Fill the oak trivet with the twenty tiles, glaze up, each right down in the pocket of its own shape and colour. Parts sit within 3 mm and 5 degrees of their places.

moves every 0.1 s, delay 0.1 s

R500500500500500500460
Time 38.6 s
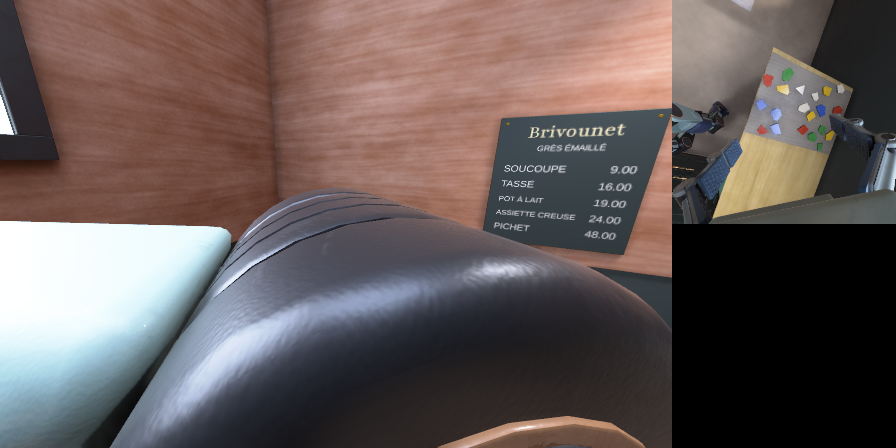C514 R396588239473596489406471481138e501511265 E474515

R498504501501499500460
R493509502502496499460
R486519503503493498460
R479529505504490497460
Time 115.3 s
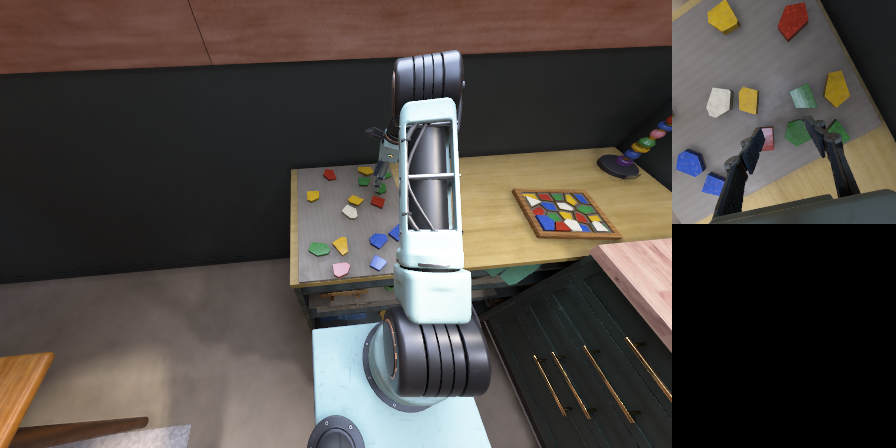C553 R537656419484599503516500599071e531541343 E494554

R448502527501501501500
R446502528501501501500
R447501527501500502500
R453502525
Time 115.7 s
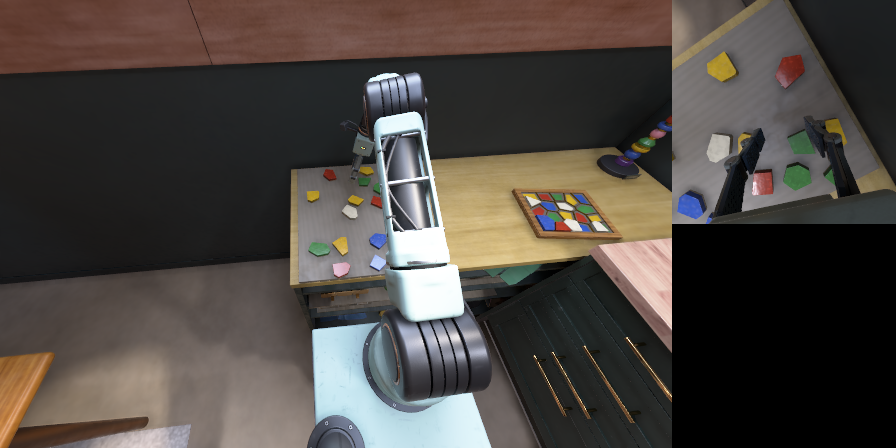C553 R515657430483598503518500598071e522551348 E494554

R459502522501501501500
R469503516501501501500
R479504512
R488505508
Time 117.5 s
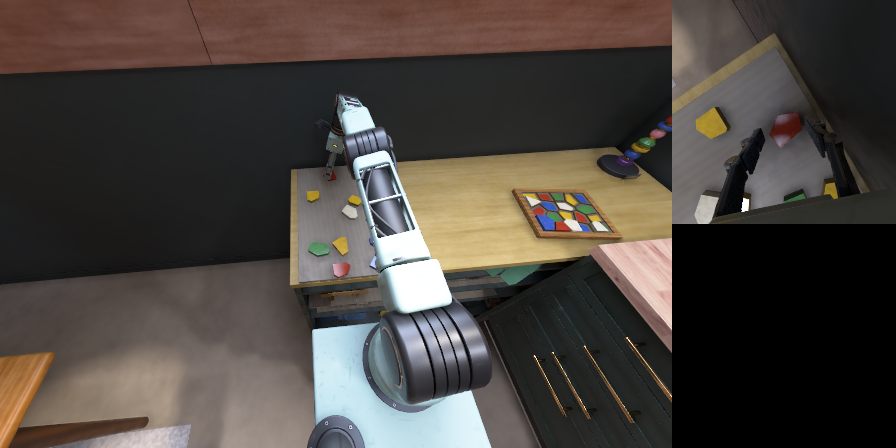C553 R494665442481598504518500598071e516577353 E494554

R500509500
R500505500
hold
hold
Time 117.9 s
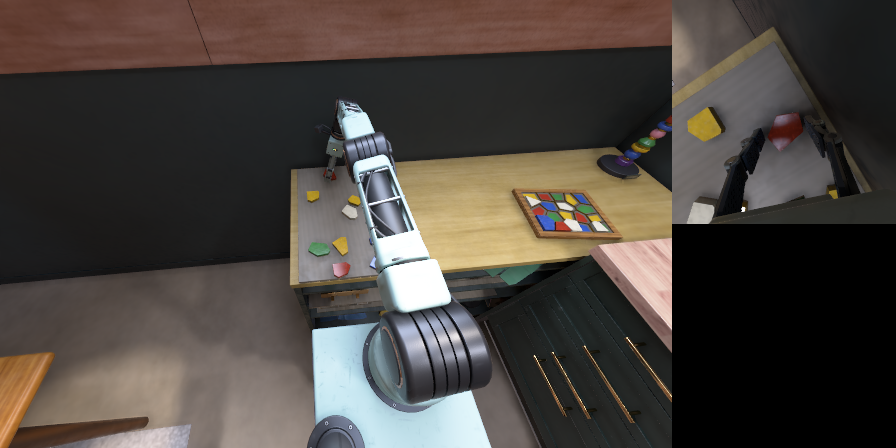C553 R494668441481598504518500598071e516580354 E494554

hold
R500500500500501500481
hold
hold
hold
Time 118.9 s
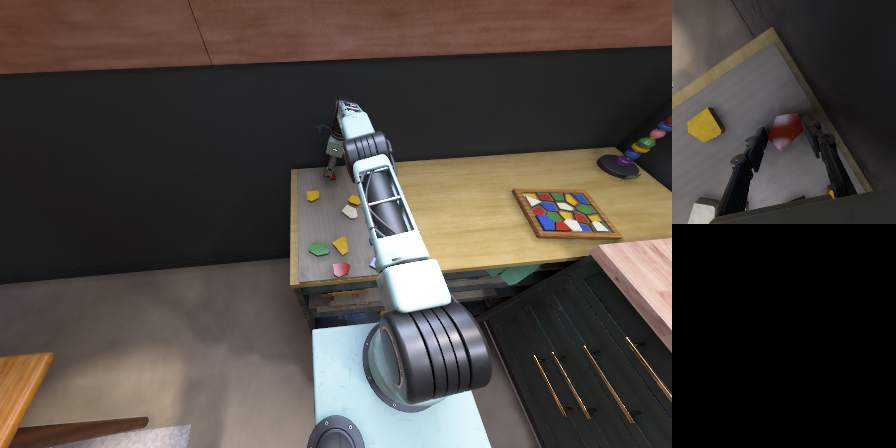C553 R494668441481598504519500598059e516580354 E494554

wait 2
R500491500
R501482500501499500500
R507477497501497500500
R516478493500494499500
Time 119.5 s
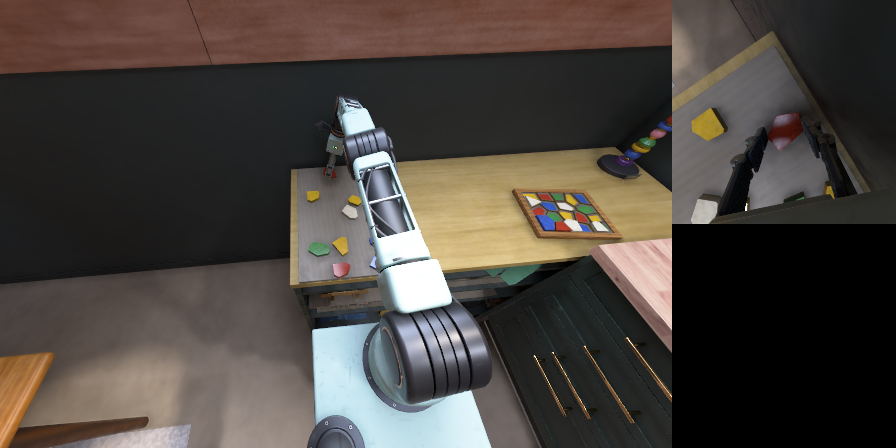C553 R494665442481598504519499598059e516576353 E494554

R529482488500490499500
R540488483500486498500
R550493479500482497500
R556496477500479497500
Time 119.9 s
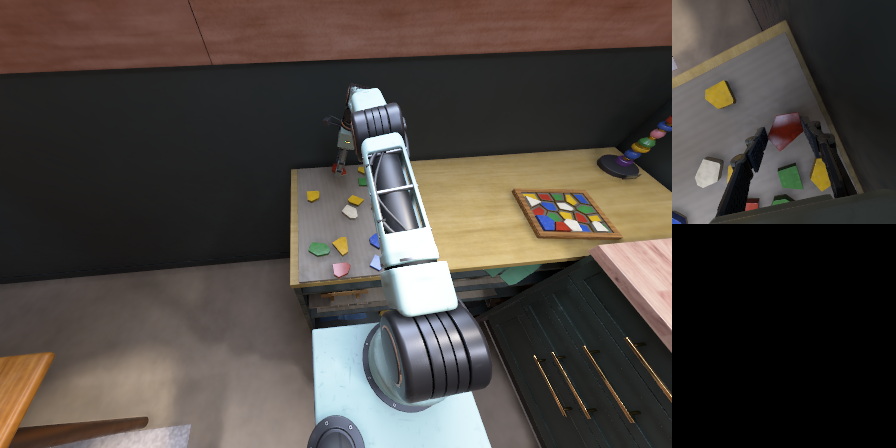C553 R506657437482598503504498600059e520562351 E494554

R559498476500479498500
R559499475500479498500
R558500476500478498500
R558500477500478498500
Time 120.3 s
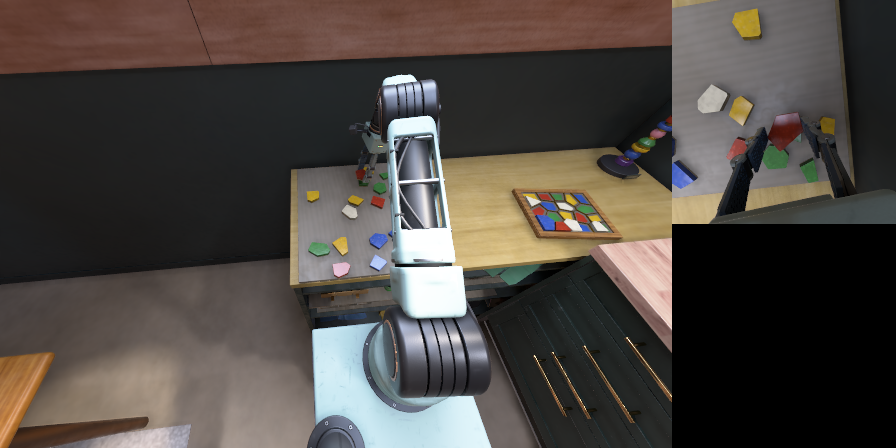C553 R531656426485599498473498596059e531551348 E494554

R559500476499479498500
R558500476499479498500
R552500479499481498500
R546500482499483499500
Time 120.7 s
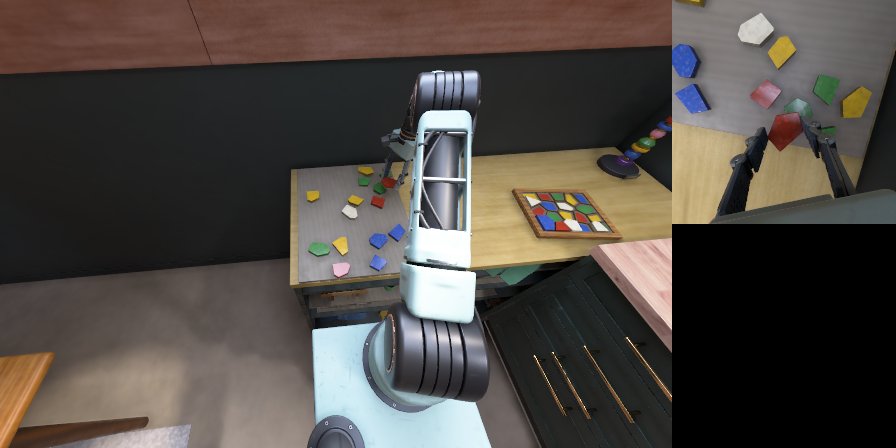C553 R556656416489599493444500583059e543547345 E494554

R534500487499487499500
R524500490499491499500
R513500494500495500500
R507500497500497500500
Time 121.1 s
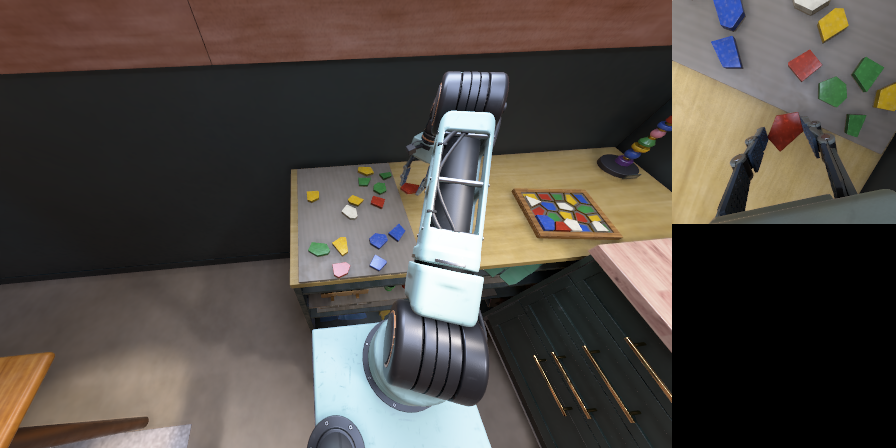C553 R572656410492599489428501570059e551546343 E494554

hold
R500500500
hold
hold
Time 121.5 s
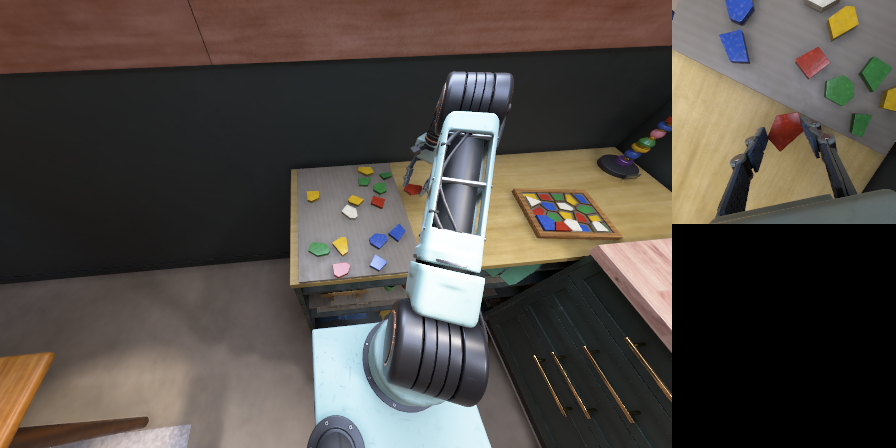C553 R574656409492599489426502568059e552546343 E494554

B500499500
B500496500
B500491500
B500486500
B500481500
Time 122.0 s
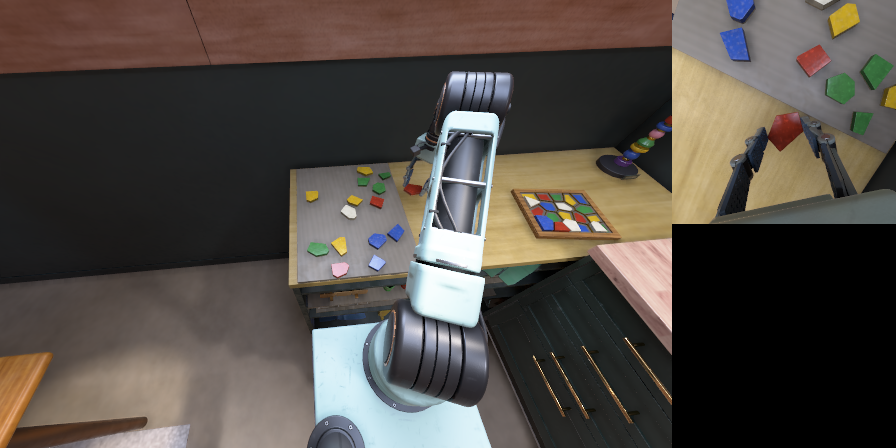C553 R574656409492599489427502568059e552546343 E494554

B500477500
B500474500
B500471500
B500468500
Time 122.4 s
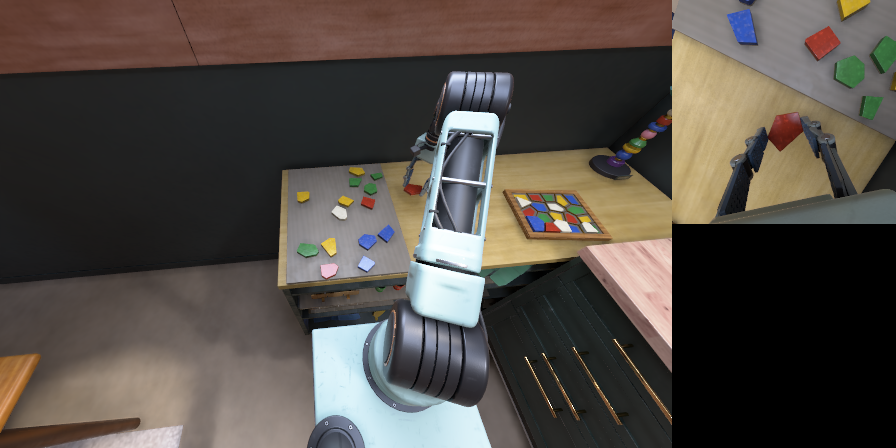C553 R574656409492599489427502568059e552546343 E494554

B500466500
B500465500
B500463500
B499462500
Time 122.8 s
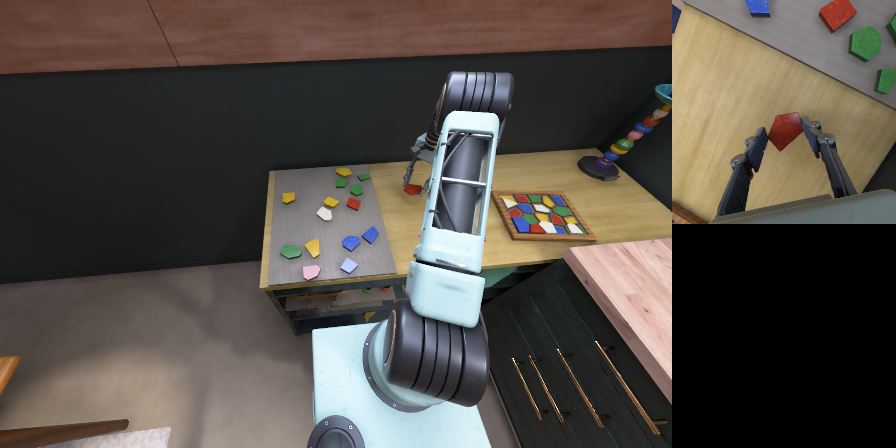C553 R574656409492599489427501568059e552546343 E494554

B499462500
B500464500
B500466501
B500467501
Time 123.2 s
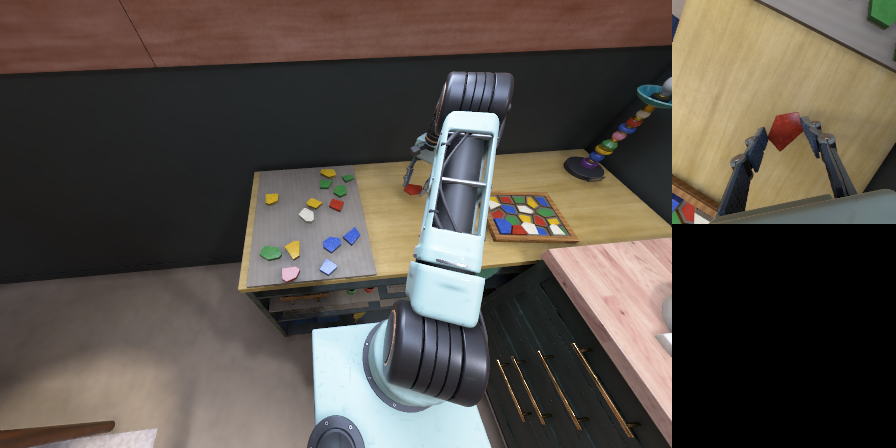C553 R574656409492599489427501568059e552546343 E494554

B500469500
B500472500
B500476500
B500479500
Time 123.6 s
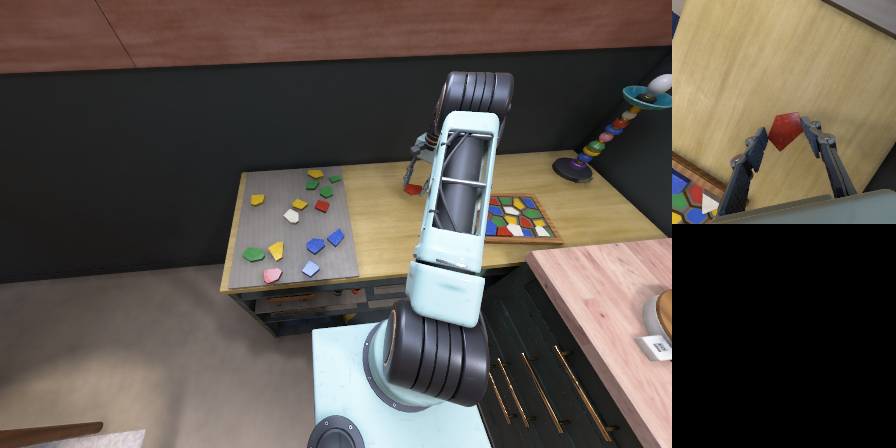C553 R574656409492599489427501568059e552546343 E494554

B500483500
B500488500
B500493500
hold
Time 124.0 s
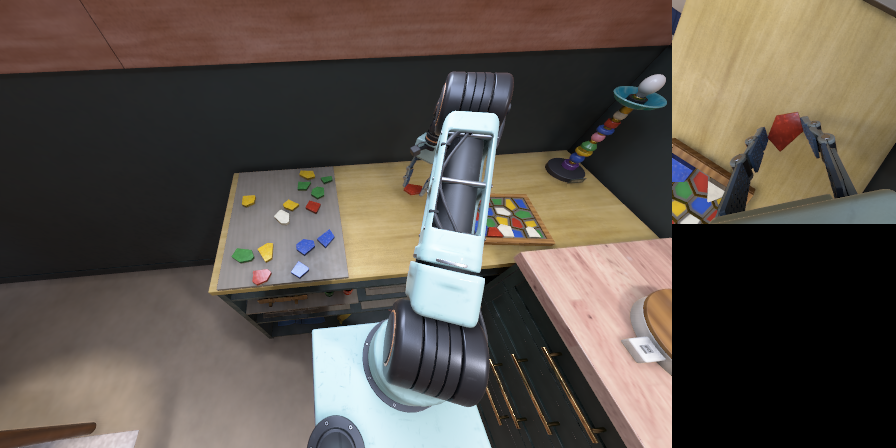C553 R574656409492599489427501568059e552546343 E494554

hold
hold
R507499497500497500500
R517499493500494500500
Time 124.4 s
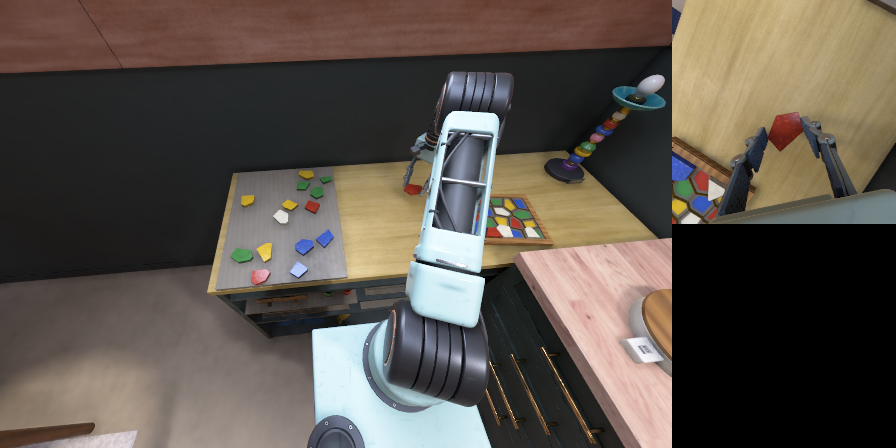C553 R574656409492599489427501568059e552546343 E494554

R531498488499490500500
R542498484499485500500
R552499480499482500500
R557499477498480500500
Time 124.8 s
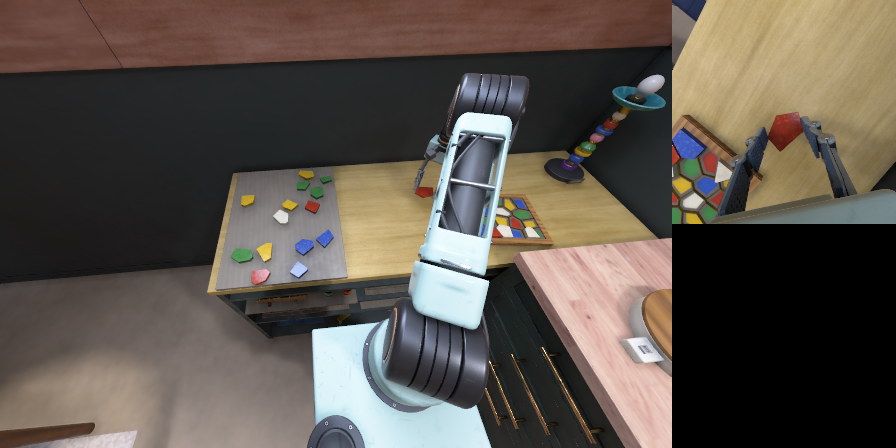C553 R586656404494599487417502556059e558547341 E494554

R560499476498479500500
R561500476498478500500
R554501478498480501500
R546502481498483501500
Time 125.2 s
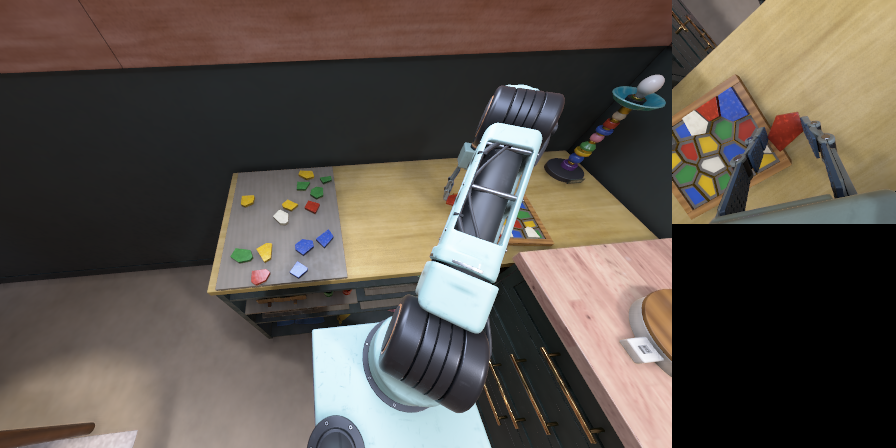C553 R612655394498598483404502527059e571551338 E494554

R536505486498487500500
R525507491499491500500
R514508495500495499500
R507509497500498499500
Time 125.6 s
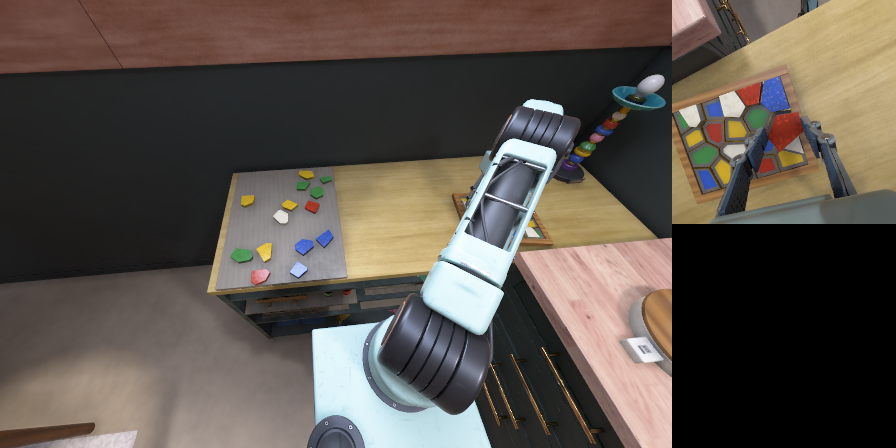C553 R628657387500598480400501507059e579557335 E494554

R502507499
R501506500
R500503500
hold
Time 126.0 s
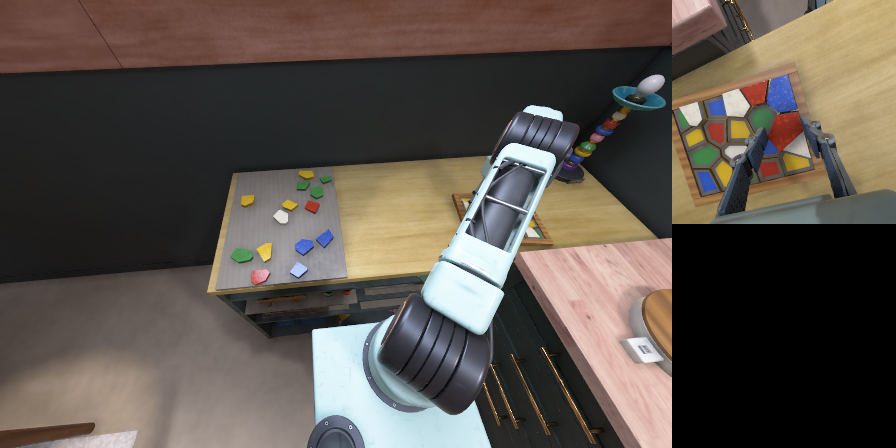C553 R630661386501598480400502505059e580559335 E494554

hold
hold
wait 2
R499506500499499501500
R499511500
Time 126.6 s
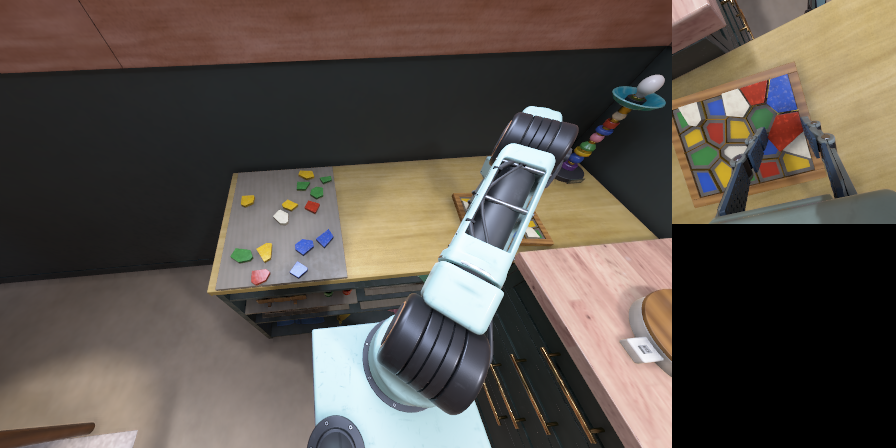C553 R630661387501598480400502505059e580559335 E494554

R499513500
R500510501
R500507501
R500504500
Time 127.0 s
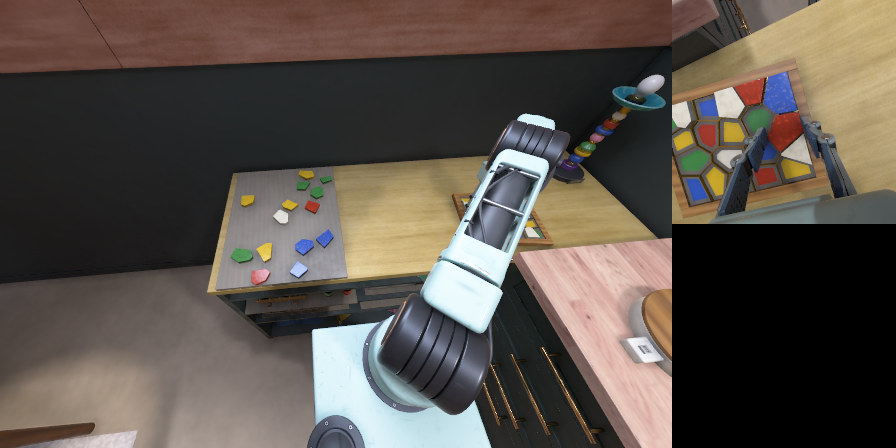C553 R629666387500598479400501504059e581563336 E494554

R500502500
hold
R500500500
hold
R500500500500500500510
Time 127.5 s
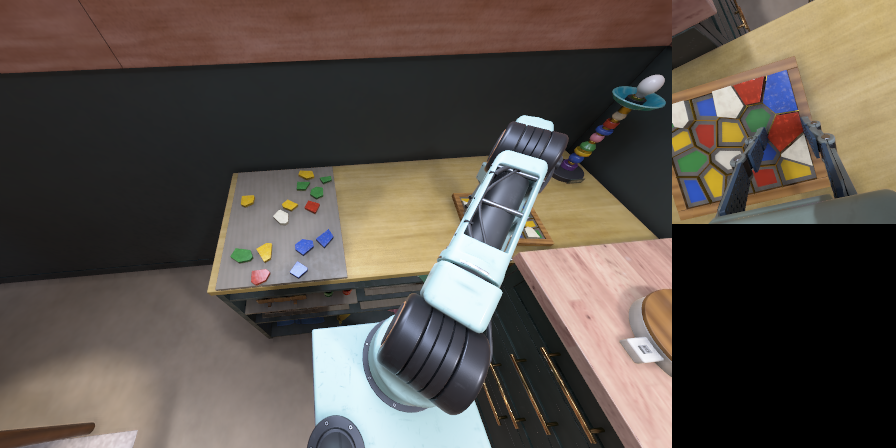C553 R629667387500598479400501504059e581564336 E494554

R500500500500500500507
hold
hold
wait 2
R500493500
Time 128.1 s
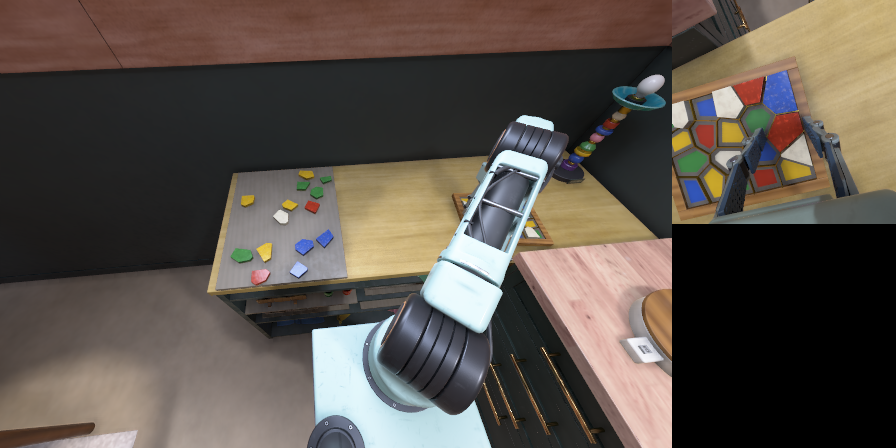C553 R629667387500598479400501504066e581564336 E494554

R499487500
R493483502501499500500
R484483506501498501500
R472486510501497501500
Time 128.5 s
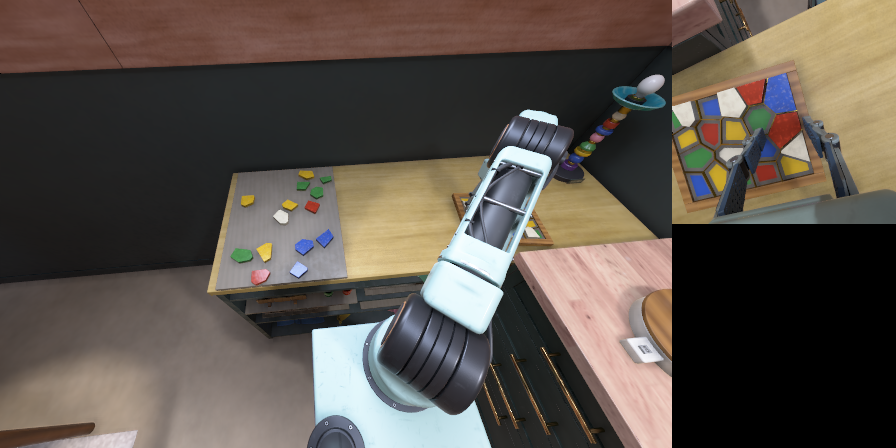C553 R628663387500598480400501504066e580560336 E494554

R461491514502496501500
R451494517503495501500
R446496518503495502500
R443498519503494502500
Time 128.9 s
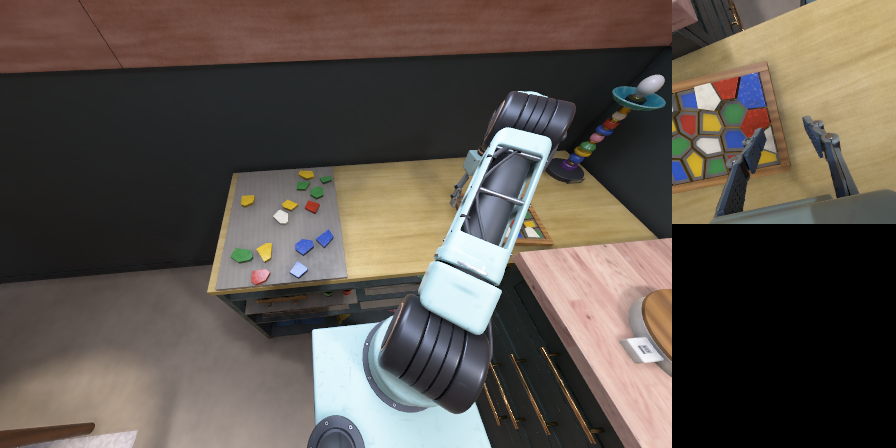C553 R612658393500599483400500498066e572550337 E494554

R444500519504494501500
R442500520504494501500
R443500519503494502500
R444500519503494502500
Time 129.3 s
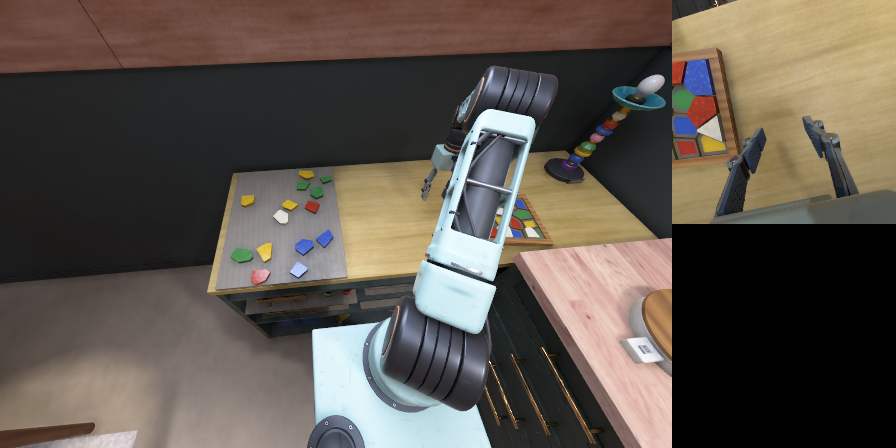C553 R588658401500599488401498489066e561543339 E494554

R444500519504494502500
R444499519504494501500
R444499519504494501500
R444500519504494501500
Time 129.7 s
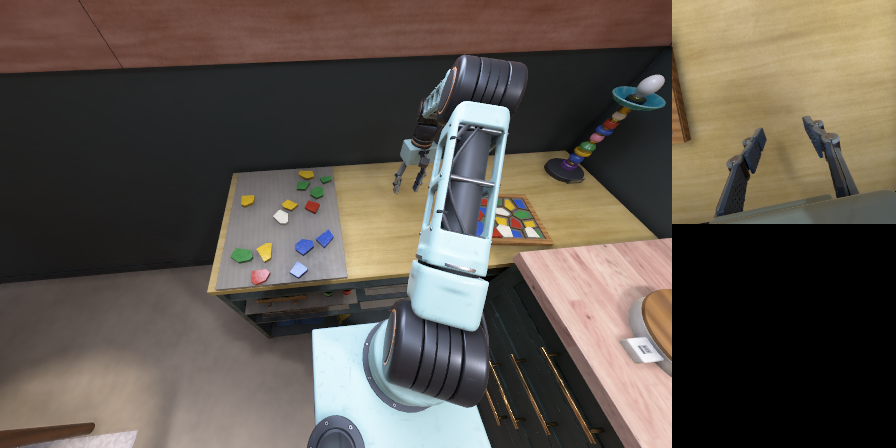C553 R563657410499600493402497479066e550541341 E494554

R443500519504494502500
R443500519504494501500
R444500519503494501500
R443499520504494501500
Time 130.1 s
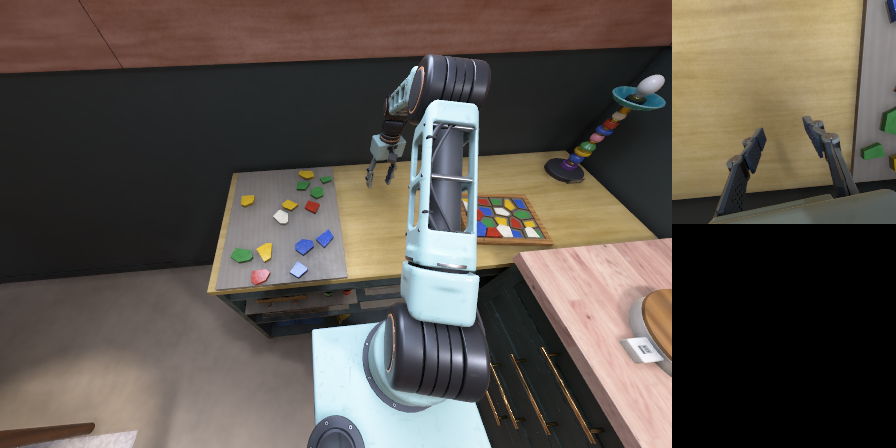C553 R538657418498600499404497471066e539542343 E494554

R444500520504494501500
R445500519504494501500
R444500519504494501500
R449500517504495500500
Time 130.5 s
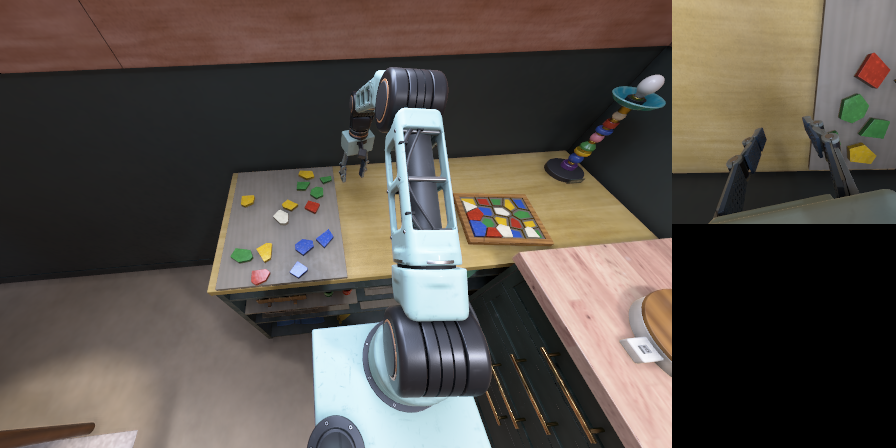C553 R513657427496600504408498462066e527547346 E494554

R456501514503495500500
R468503511503496500500
R478504508
R487505505502499501500
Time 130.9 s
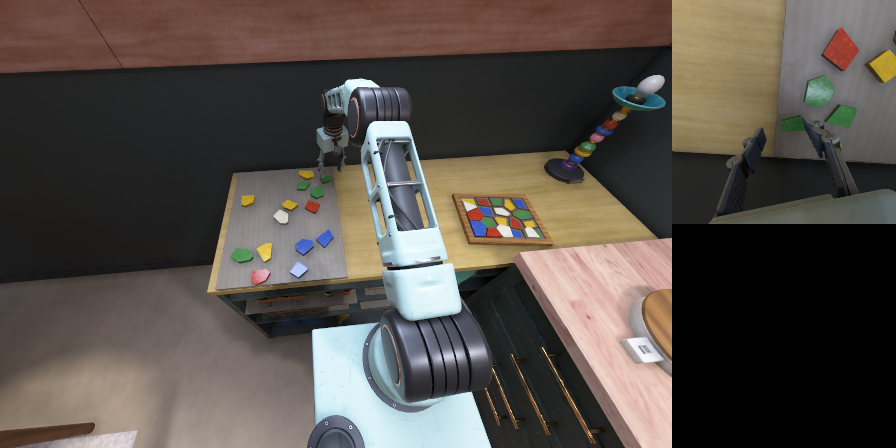C553 R494658433496600508411500455066e517554348 E494554

R493505503501499501500
R498505501
R500504501
hold
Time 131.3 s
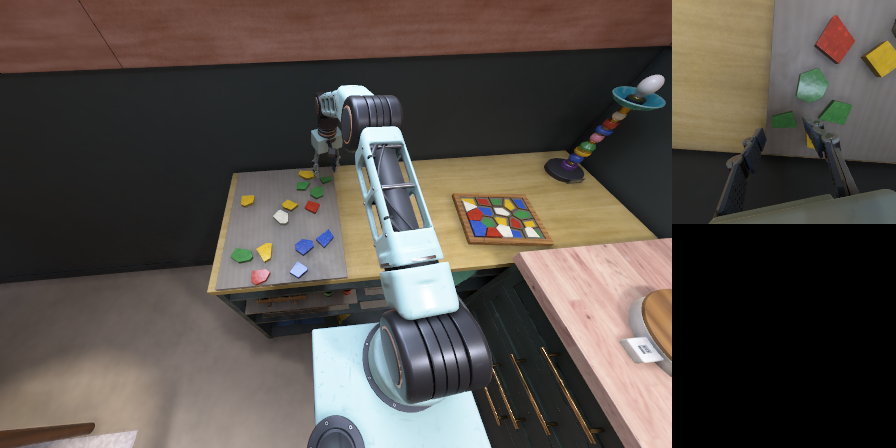C553 R490660434496599509411500454066e515558349 E494554

hold
hold
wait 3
R500504500500500500492
R501509500
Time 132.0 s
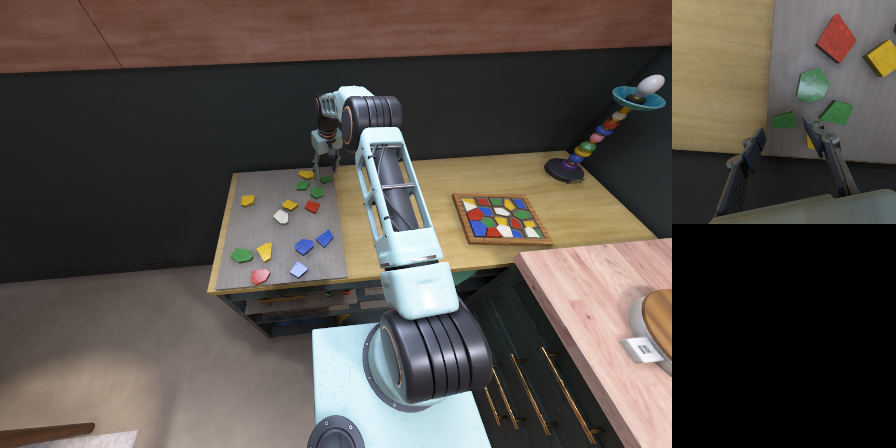C553 R490661434496599509411500454066e515558349 E494554

R501514501500500499500
R500515501
R499513500
R500509500
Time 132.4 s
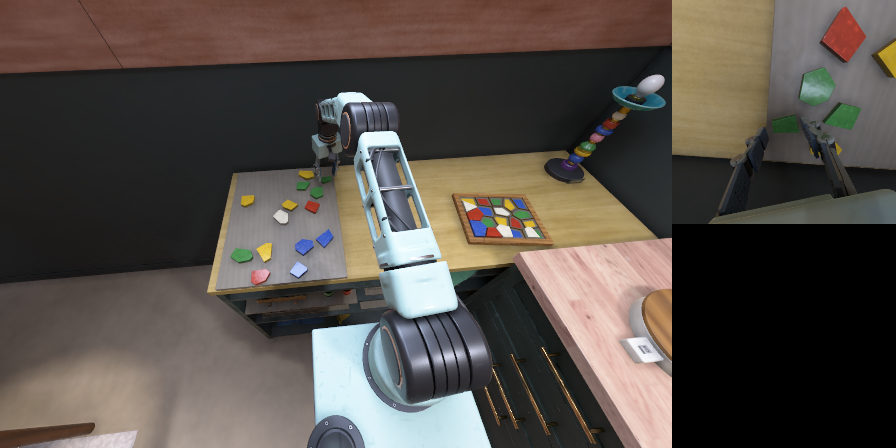C553 R491666435496600509411501454058e514561350 E494554

R500505500
R500502500
hold
hold
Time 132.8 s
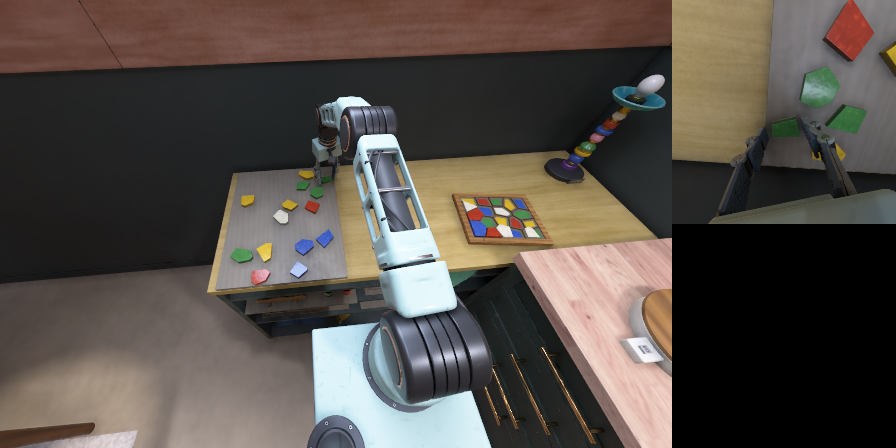C553 R491668435496600509411501454058e514563351 E494554

R500500500500500500479
hold
hold
hold
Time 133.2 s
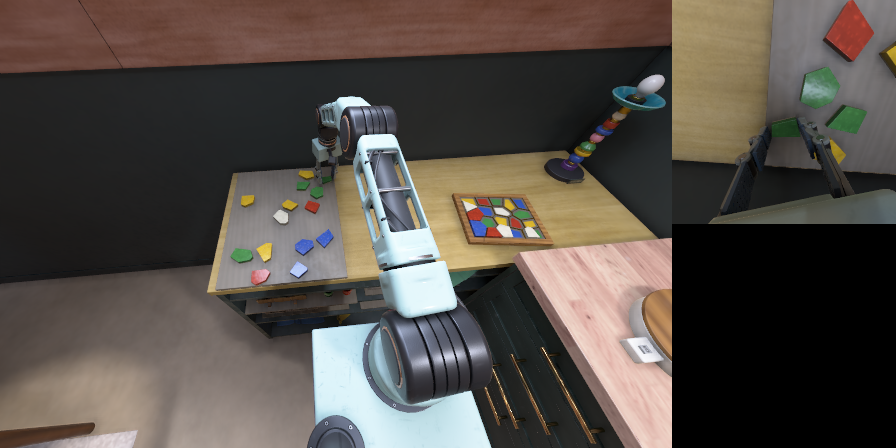C553 R491668435496600509411501454046e514563351 E494554

hold
hold
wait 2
R500492500
R501485499
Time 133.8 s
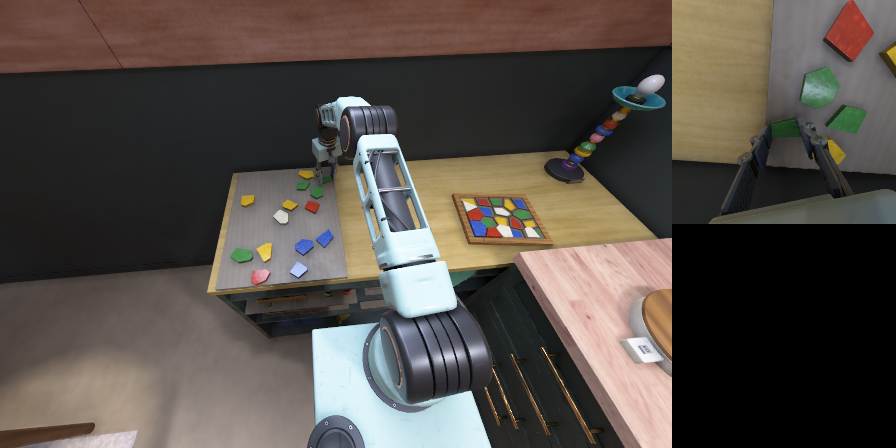C553 R491668434496600509411501454045e514563351 E494554

R508481497500502500500
R517482494500505500500
R530485490499508501500
R541489485499511501500
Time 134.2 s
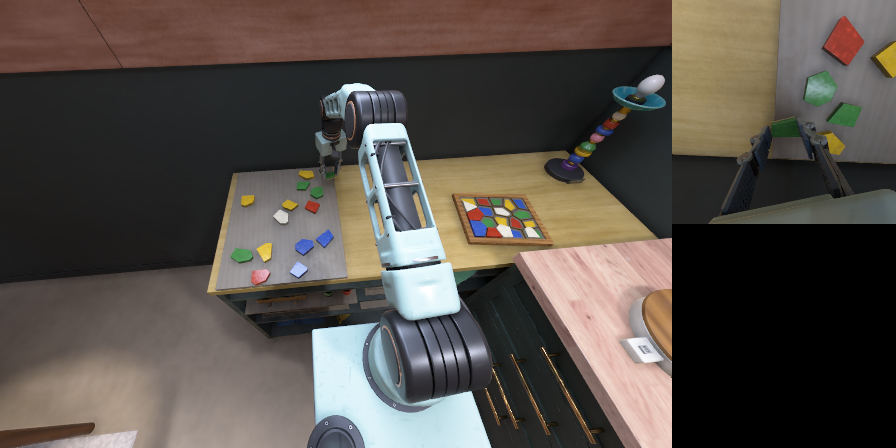C553 R496660433497599510409501458045e516555349 E494554

R552494481498514500500
R557496479498516500500
R560499478498517500500
R561500478498517499500
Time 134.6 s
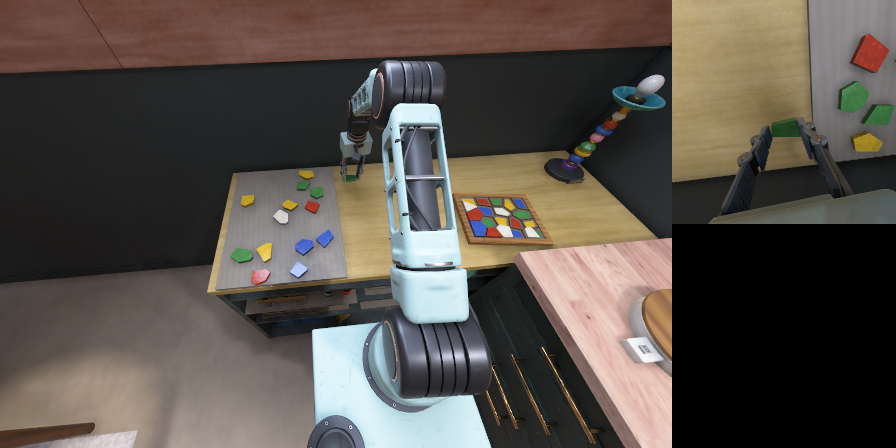C553 R519658425498600509402500479045e526543344 E494554

R561500478498516499500
R560500479499516500500
R560500478499517500500
R560500478499517499500
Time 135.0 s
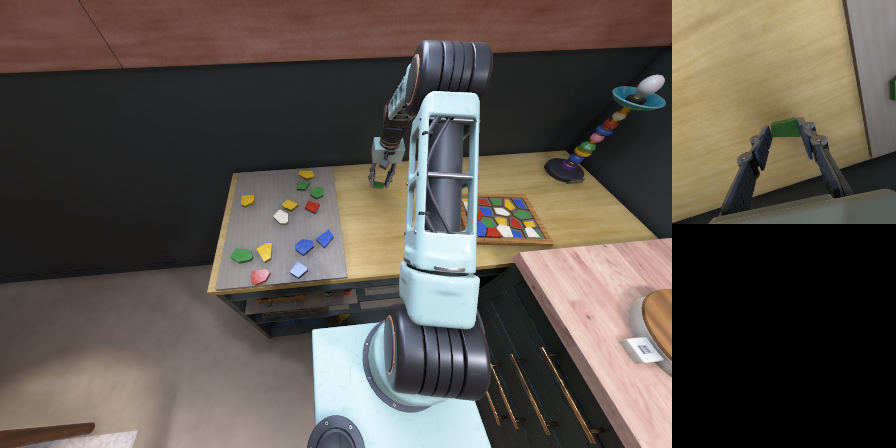C553 R545658415500600507400499504045e537536340 E494554

R560500479499517499500
R560500479499517499500
R560500479499516499500
R560500478499516499500
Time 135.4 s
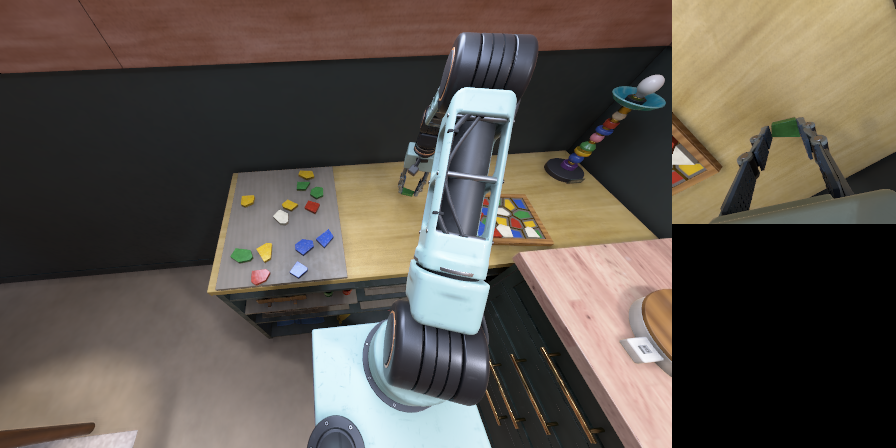C553 R571658405502600506405500530045e547533336 E494554

R561500478500517499500
R560500479500517500500
R561500479500516499500
R560500478500516499500
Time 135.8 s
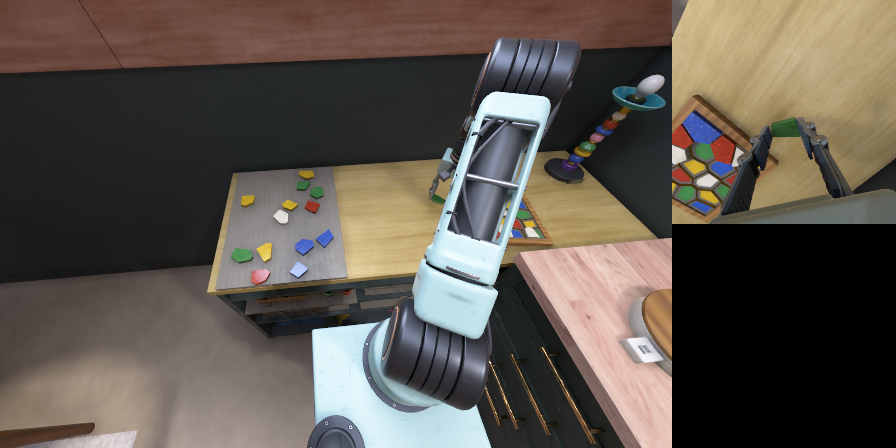C553 R598658396504600505415501553045e558533333 E494554

R560500478500517499500
R560500479500517499500
R561500478500517499500
R561500478501516499500
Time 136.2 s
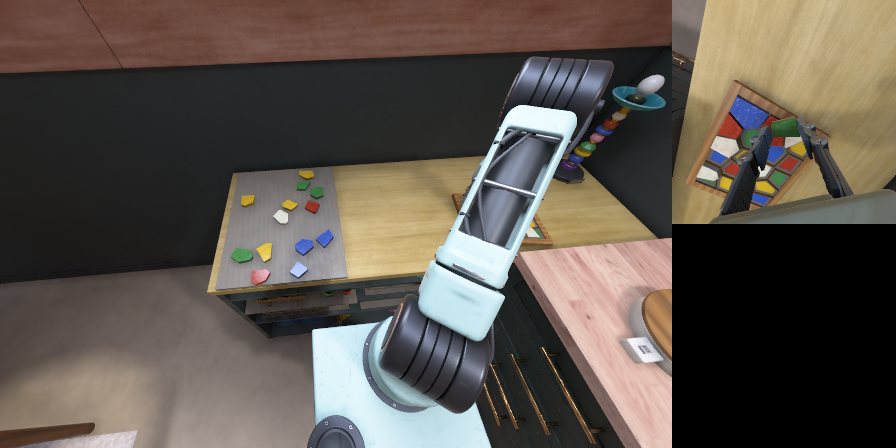C553 R624658386506600503431502572045e569538331 E494554

R561500478501517498500
R560500479501516498500
R561500479501516498500
R559500479501516499500
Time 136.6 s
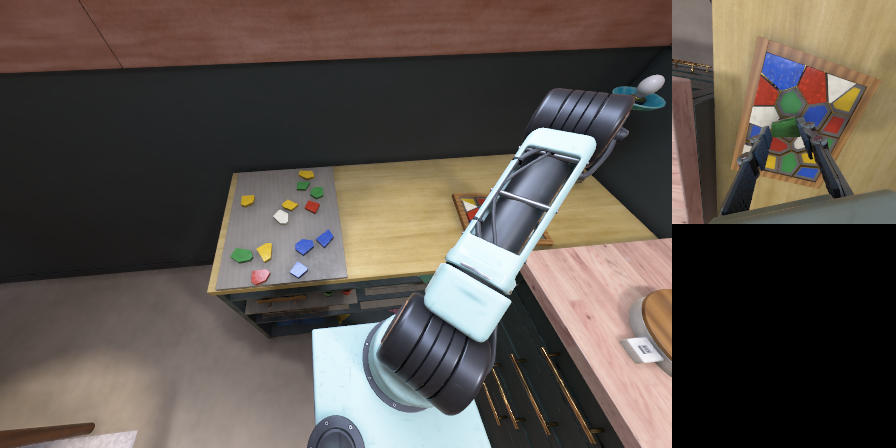C553 R651658376509600502451502587045e582546327 E494554

R554501480501515499500
R546502483501513499500
R535504488501510498500
R525505491500507498500
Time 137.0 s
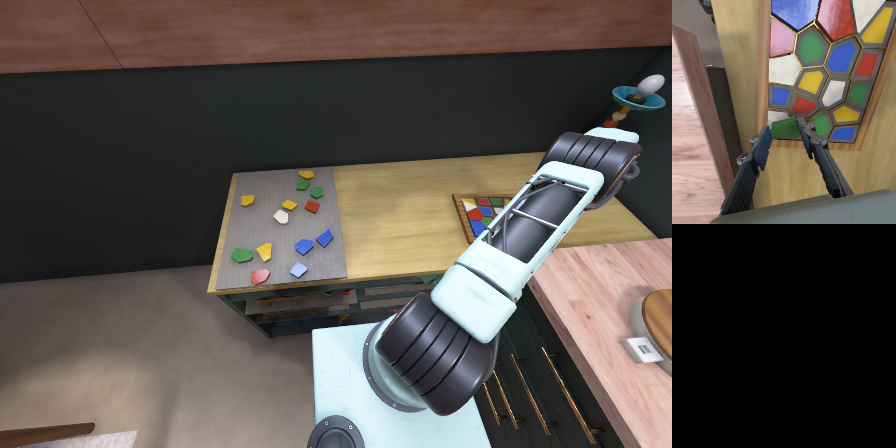C553 R673659368510600502471501596045e594560323 E494554

R515506495500504499500
R508507497
R503507500
R501505501
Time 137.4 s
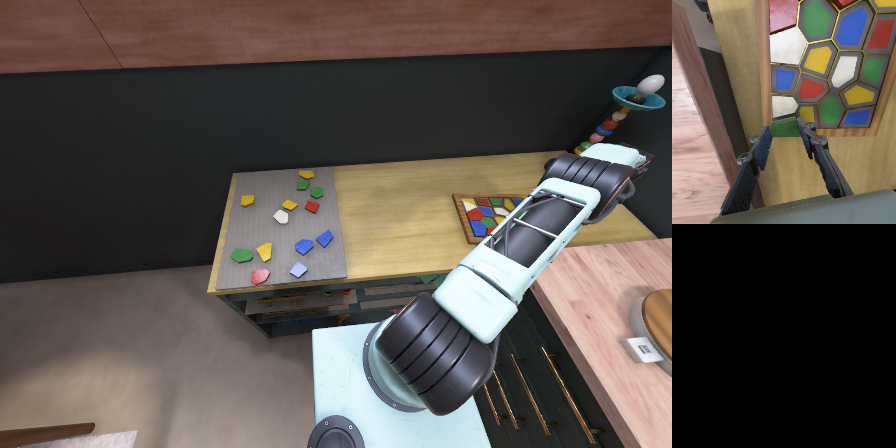C553 R678662366511599501476501597045e599568321 E494554

R500502501
hold
hold
R500504500
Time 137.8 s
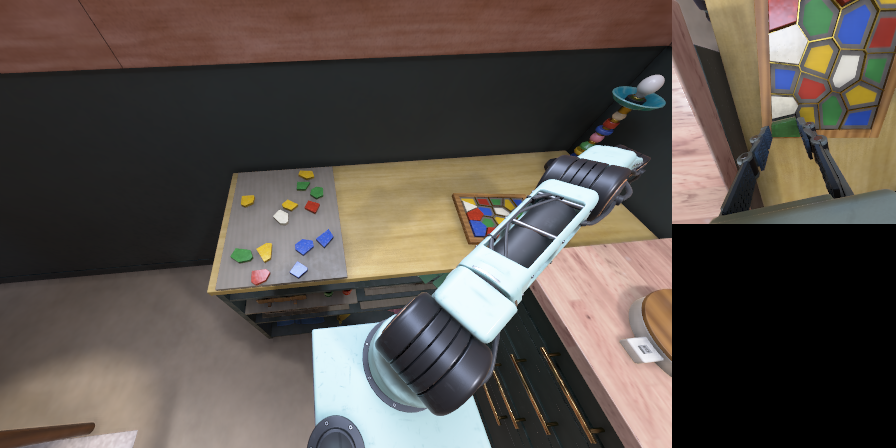C553 R679663366511599501476501597045e599569321 E494554

R500509499
R500510499
R500508500
R500505500
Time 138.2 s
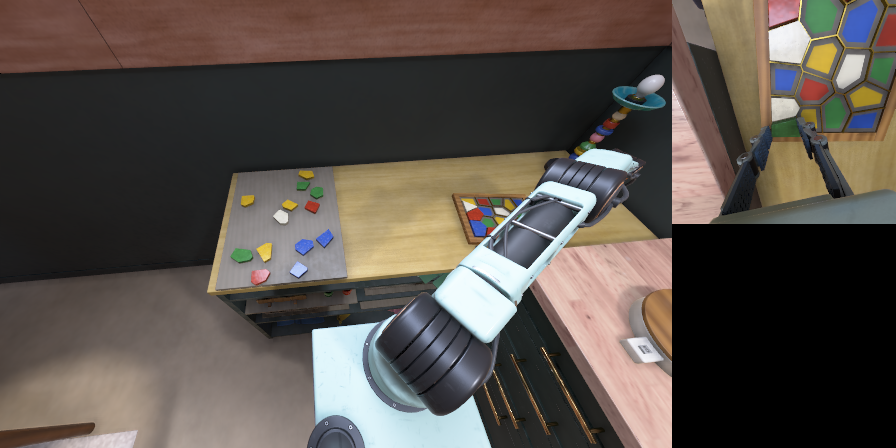C553 R678666366511599501476501597045e599570321 E494554

R500503500
R500501500
hold
hold
R500500500500500500510
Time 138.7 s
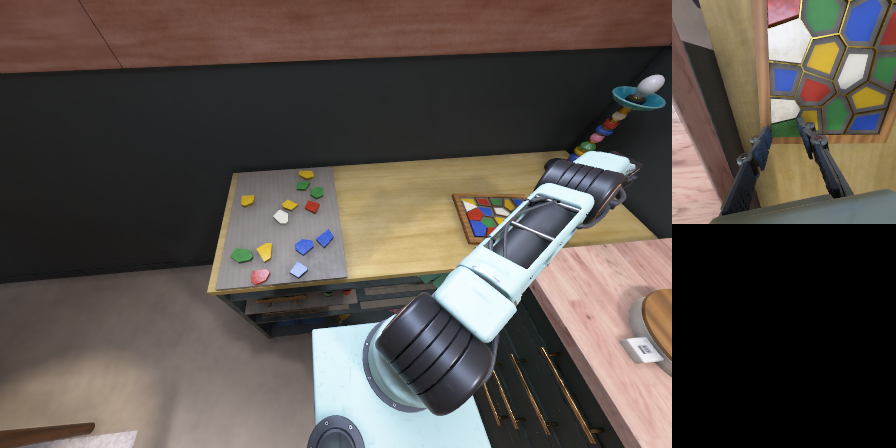C553 R679667366511599501476501597045e600571321 E494554

R500500500500500500507
hold
hold
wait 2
R500494500
